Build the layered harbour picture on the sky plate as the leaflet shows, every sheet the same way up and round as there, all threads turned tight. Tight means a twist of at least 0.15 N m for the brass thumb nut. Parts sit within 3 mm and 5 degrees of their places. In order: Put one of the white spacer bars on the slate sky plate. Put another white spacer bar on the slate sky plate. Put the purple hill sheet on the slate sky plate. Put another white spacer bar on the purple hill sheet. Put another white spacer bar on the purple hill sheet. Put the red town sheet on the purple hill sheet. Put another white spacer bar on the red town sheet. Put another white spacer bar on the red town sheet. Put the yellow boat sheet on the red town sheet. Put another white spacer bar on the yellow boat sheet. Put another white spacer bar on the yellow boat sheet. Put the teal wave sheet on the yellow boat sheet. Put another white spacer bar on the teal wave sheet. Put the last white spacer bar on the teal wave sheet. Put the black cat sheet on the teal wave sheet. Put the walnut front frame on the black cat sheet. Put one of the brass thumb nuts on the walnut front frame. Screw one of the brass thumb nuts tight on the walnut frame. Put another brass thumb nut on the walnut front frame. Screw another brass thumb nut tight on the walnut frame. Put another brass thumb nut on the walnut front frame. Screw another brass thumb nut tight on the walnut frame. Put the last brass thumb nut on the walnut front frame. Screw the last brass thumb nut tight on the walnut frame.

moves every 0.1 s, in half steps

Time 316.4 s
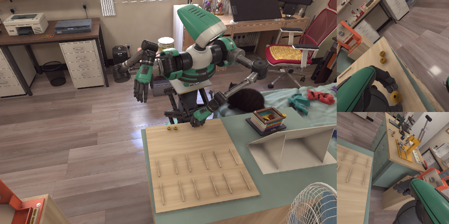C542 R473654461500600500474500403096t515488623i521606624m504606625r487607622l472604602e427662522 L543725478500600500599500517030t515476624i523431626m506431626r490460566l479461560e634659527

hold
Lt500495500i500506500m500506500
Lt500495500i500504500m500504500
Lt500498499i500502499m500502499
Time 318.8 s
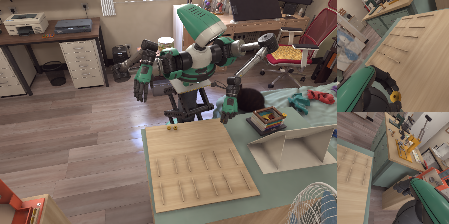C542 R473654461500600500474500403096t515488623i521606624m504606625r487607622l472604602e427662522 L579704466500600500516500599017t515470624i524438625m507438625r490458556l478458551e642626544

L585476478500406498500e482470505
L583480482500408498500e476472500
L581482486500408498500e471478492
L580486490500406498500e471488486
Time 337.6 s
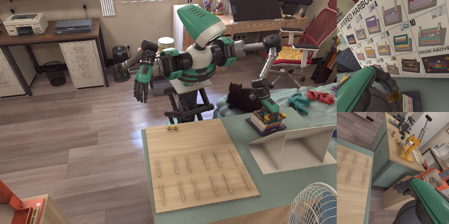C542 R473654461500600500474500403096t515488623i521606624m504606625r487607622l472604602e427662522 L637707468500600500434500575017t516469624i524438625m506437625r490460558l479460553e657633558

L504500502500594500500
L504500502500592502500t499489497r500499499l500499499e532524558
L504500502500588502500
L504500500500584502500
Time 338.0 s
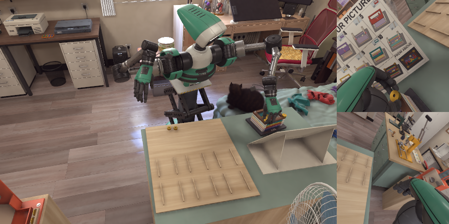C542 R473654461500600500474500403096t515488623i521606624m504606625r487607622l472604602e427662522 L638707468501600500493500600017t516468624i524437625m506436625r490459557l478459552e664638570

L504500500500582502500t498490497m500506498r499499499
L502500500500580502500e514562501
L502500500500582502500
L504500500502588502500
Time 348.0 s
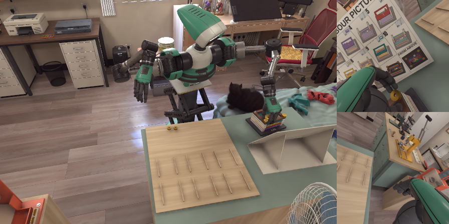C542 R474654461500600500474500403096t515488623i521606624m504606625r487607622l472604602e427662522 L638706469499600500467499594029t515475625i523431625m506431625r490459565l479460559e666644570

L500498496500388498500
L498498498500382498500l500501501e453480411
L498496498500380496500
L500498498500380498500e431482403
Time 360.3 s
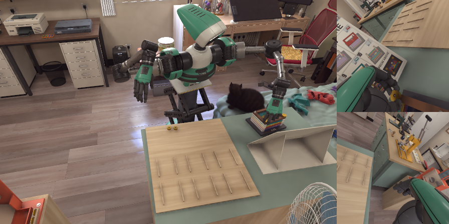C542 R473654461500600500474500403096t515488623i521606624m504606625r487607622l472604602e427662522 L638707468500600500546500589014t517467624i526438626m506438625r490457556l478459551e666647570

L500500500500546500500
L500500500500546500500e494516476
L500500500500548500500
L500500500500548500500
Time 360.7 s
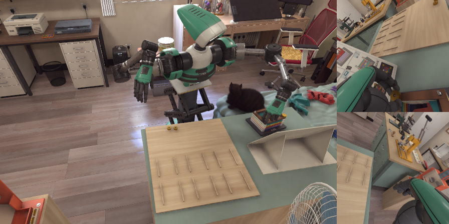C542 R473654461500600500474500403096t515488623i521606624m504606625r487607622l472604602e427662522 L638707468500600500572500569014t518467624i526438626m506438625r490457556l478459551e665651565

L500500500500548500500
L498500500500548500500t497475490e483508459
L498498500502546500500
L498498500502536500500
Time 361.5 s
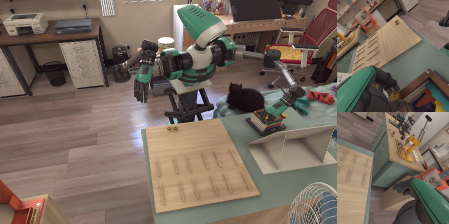C542 R474654461500600500474500403096t515488623i521606624m504606625r487607622l472604602e427662522 L639707468500600500596500528013t518467624i526438626m506439625r490457556l478459551e660654554

L498498502500516498500
L498498502500516498500
L498498502500516500500t494475490
L498498502500516500500
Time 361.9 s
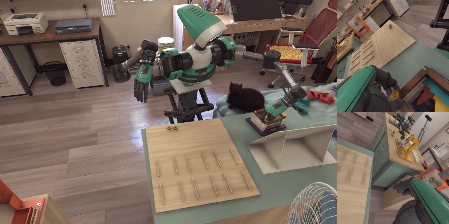C542 R474654461500600500474500403096t515488623i521606624m504606625r487607622l472604602e427662522 L639707468500600500598500519013t518467624i526438626m506439625r490457556l478459551e658655551

L498498502500518500500
L498498502500518498500
L498498502500516498500
hold
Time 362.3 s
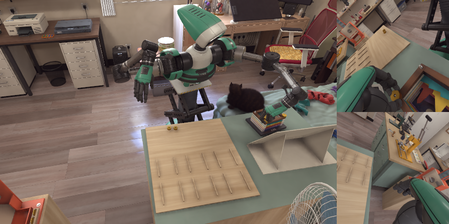C542 R474654461500600500474500403096t515488623i521606624m504606625r487607622l472604602e427662522 L638707468500600500600500506014t518467624i526438626m506439625r490457556l478459551e656656548

L500498502500496500500
Lt493475490m500508497
hold
hold
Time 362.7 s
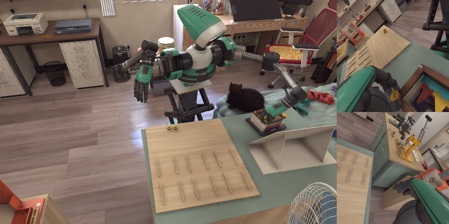C542 R474654461500600500474500403096t515488623i521606624m504606625r487607622l472604602e427662522 L639707468500600500600500508014t516467624i526438626m505439625r490457556l478459551e657656548

hold
hold
Lt497485495i497509497m501505498
Lt500497500i499502500m500501500
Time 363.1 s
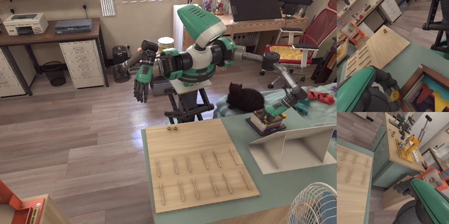C542 R473654461500600500474500403096t515488623i521606624m504606625r487607622l472604602e427662522 L638707468500600500600500508015t515468624i525438626m505439625r490457556l478459551e657656548

Lt500501500i500499500m500499500
Lt500501500i501499500m500498500
Lt499501499i500498499
Lt500502500i500498500m500497500
Lt500506500i499494500m500493500r500501502l500501501
Lt500505500i499496500m501493500r501503504l501503503
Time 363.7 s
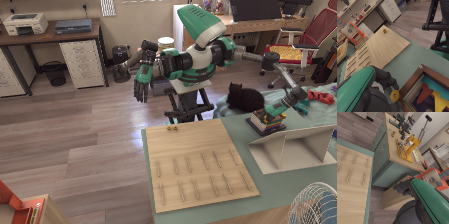C542 R473654461500600500474500403096t515488623i521606624m504606625r487607622l472604602e427662522 L638707468500600500600500508021t516471624i526435626m505435625r490457556l478459551e657656548

Lm501496500r500502506l501502505
Li499500500m501500500r500501504
L500498500i499500500
Lr500500502l500500502
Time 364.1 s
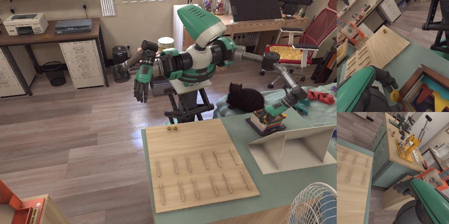C542 R473654461500600500474500403096t515488623i521606624m504606625r487607622l472604602e427662522 L638707468500600500600500508029t515475624i524431626m506431625r490459562l479461556e657656548

L498492500r500500502
L498482500r500500502l500500502
L488470501500498500500r500500502l501500502
L460464499500494500500r500500502
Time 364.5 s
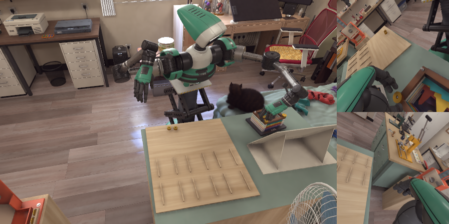C542 R473654461500600500474500403096t515488623i521606624m504606625r487607622l472604602e427662522 L638704468500600500600500508029t515475624i524431626m506431625r490459564l478461558e657654548

L428464497500488500500
L398474497500484500500r500500501e500474504
L385484496500482500500
L391486496500484500500
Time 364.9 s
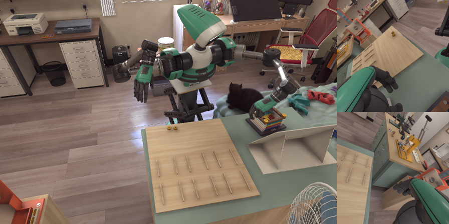C542 R473654461500600500474500403096t515488623i521606624m504606625r487607622l472604602e427662522 L619698467500600500598500518029t515475624i524431626m506431625r490459566l479461559e657650549

L412490498500486500500
L440494498
L466498498500494502500
L486498499
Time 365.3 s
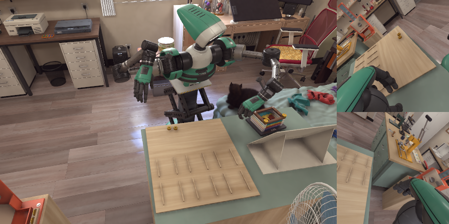C542 R473654461500600500474500403096t515488623i521606624m504606625r487607622l472604602e427662522 L605697466501600500597499525029t515475624i524431626m506431625r490459566l479461559e655649547

hold
hold
hold
B499499500
B493493500
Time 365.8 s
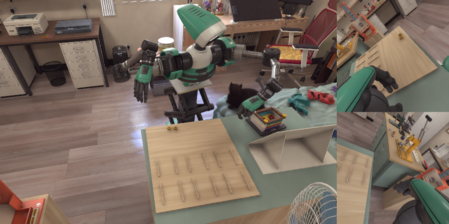C542 R473654461500600500474500403096t515488623i521606624m504606625r487607622l472604602e427662522 L604697466500600500597500526029t515475624i524431626m506431625r490459566l479461559e655649548

B485485500
B476477501
L488494505 B471472501
B469470501
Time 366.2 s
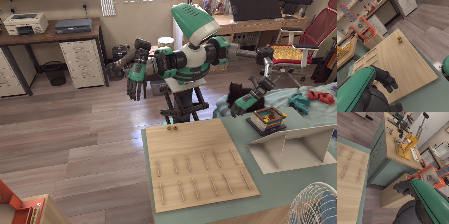C542 R462654465500600500474500403096t515488623i521606624m504606625r487607622l472604602e416662526 L593697471500600500597500526029t515475624i524431626m506431625r490459566l479461559e644649552

B470471501
B474475501
B481482500
B490491500
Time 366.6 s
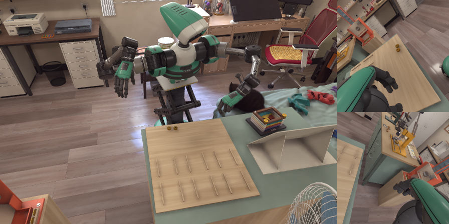C542 R449654470501600500474500403096t515488623i521606624m504606625r487607622l472604602e402662531 L580696476500600500596500526029t515475624i524431626m506431625r490459566l479461559e630649558

hold
hold
hold
hold
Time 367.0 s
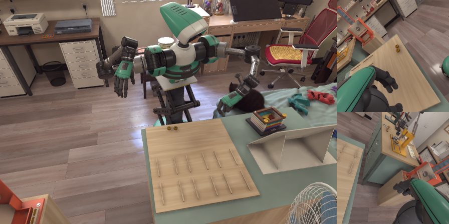C542 R448654471500600500474500403096t515488623i521606624m504606625r487607622l472604602e401662532 L579697477500600500596500526029t515475624i524431626m506431625r490459566l479461559e629649558

hold
hold
hold
L492502499500498500500
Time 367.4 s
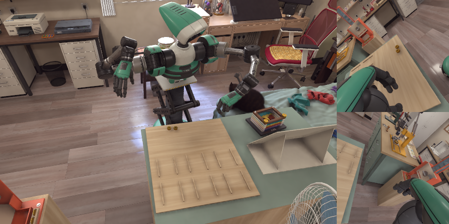C542 R447654471500600500474500403096t515488623i521606624m504606625r487607622l472604602e401662532 L578697477500600500596500526029t515475624i524431626m506431625r490459566l479461559e629649558

L474506500500496500500
L450510498500492500500
L430516497500490500500
L407522495500486500500e476490474
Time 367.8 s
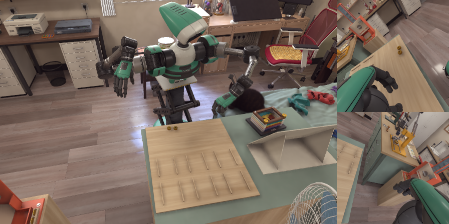C542 R448654471500600500474500403096t515488623i521606624m504606625r487607622l472604602e401662532 L569699476500600501595500531029t515475624i524431626m506431625r490459566l479461559e627649556

L393526496500484500500e468482468
L383526494498482500500e461482465
L381526495498482500500e453484459
L381528495498482500500e443480456
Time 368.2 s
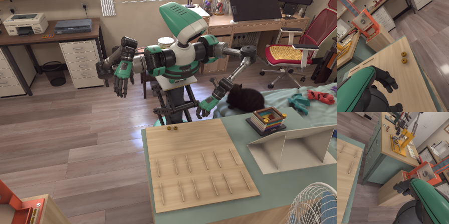C542 R448654471500600500474500403096t515488623i521606624m504606625r487607622l472604602e401662532 L546704475500600501591500543029t515475624i524431626m506431625r490459566l479461559e619645548

L383528492498480500500e433476455
L383526492498480500500e423474455
L383528494498482500500e415476458
L383526494498482500500e405474463
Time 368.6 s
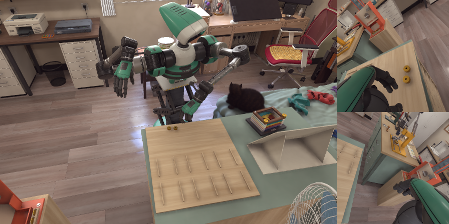C542 R448654471500600500474500403096t515488623i521606624m504606625r487607622l472604602e401662531 L521710473500600501584499554029t515475624i524431626m506431625r490459566l479461559e603641539

L389526494498482500500e407490467
L405526495498484500500e426510473
L427526495498488502500e448530478
L458526497e473532486
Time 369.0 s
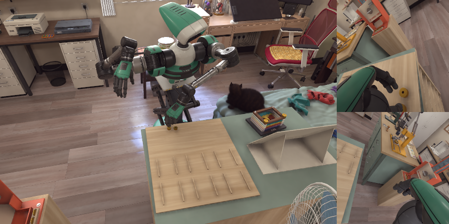C542 R447654471500600500474500403096t515488623i521606624m504606625r487607622l472604602e401662531 L502716472500600501578499563029t515475624i524431626m506431625r490459566l479461559e587642532

L484522497e489524493
L496516500498498500500e498514496
hold
hold
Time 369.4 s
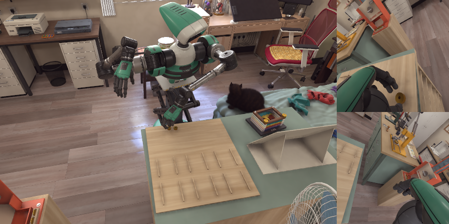C542 R448654471500600500474500403096t515488623i521606624m504606625r487607622l472604602e401662532 L499719472500600500577500564029t515475624i524431626m506431625r490459566l479461559e586646531

hold
hold
hold
L500504500500506500500
L500510500500512500500e506530496
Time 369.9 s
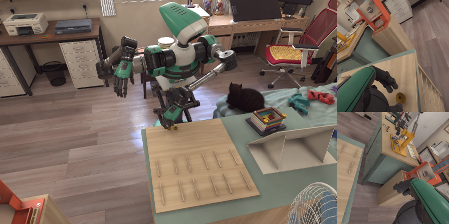C542 R448654471500600500474500403096t515488623i521606624m504606625r487607622l472604602e401662532 L499720472500600500578500563029t515475624i524431626m506431625r490459566l479461559e586646531

L500516500500516500500e510542495
L500518500500514500500e506540496
L500520500e504534498
L500514500e504524500
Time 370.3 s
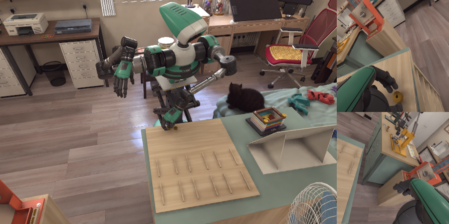C542 R448654471500600500474500403096t515488623i521606624m504606625r487607622l472604602e401662532 L499723472500600500583500556029t515475624i524431626m506431625r490459566l479461559e587654530

L498510502
hold
L500500500
hold
Lt500498500i500504500m500503500
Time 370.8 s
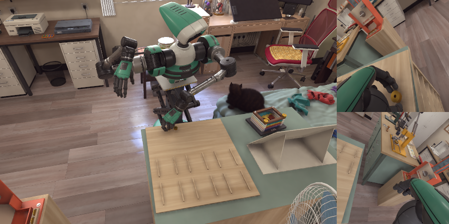C542 R448654471500600500474500403096t515488623i521606624m504606625r487607622l472604602e401662532 L499725472500600500583500556029t515475624i524431626m506431625r490459566l479461559e587656530

Lt500496500i500506500m500505500
Li500506500m500505500
Lt499496500i500505500m500505500
Lt499496500
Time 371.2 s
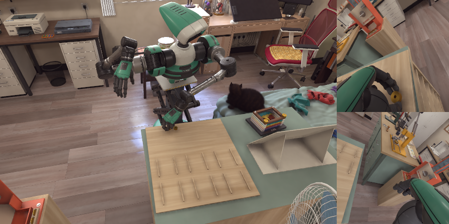C542 R448654471500600500474500403096t515488623i521606624m504606625r487607622l472604602e401662532 L499725472500600500583500556020t515472624i524437626m506437625r490459566l479461559e587656530

Lt500499499m500501499
Lt501495499i499504499m500502499r500500499l500500499
Lt502490497i499506498m500504498r500500497l500500497
Lt502489497l501500497
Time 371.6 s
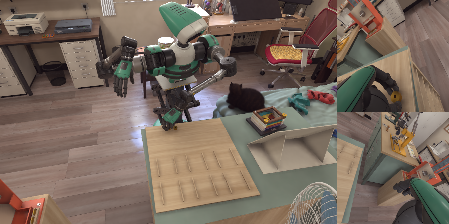C542 R448654471500600500474500403096t515488623i521606624m504606625r487607622l472604602e401662532 L499725472500600500583500556018t515471624i524438626m507438625r490459564l479461557e587656530

Lt501488497i499507498m500505499r500500497
Lr500500497l501499497
hold
Lr500500497l500500498
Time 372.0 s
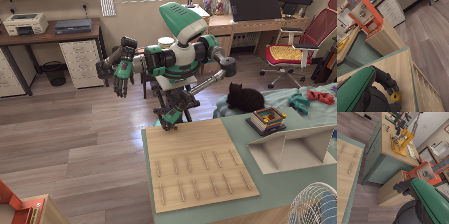C542 R448654471500600500474500403096t515488623i521606624m504606625r487607622l472604602e401662532 L499725472500600500583500556017t515470624i524438626m507438625r490460561l479460554e587656530

L500496500r500499497l500500498
L500486500e506506502
L504472502500498500500e512508503
L522452504500482500500r500499498l500499499e531500508
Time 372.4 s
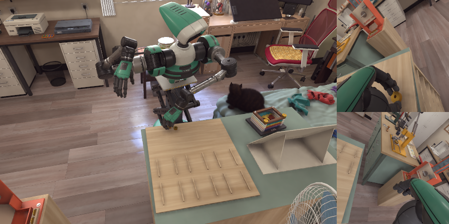C542 R448654471500600500474500403096t515488623i521606624m504606625r487607622l472604602e401662532 L500721472500600500582500557017t515470624i524438626m507438625r490459558l479460553e589657530

L547438507500464500500e549472516
L581444510498438500500e566446527
L607456512498418500500t502489498r499499499l500499499e571436537
L621464515500408500500e563442540
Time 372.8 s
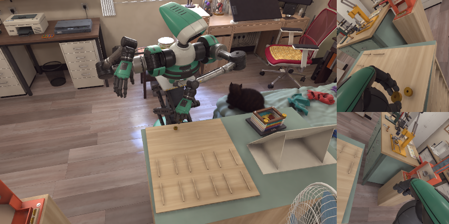C542 R448654471500600500474500403096t515488623i521606624m504606625r487607622l472604602e401662532 L518710474499600499546501589017t515471624i524438626m507438625r490458556l478459551e601648536

L623466515500406500500e551450538
L621468515500406498500e537458533
L621466513500406498500e528464530
L621466515502406498500e526468528
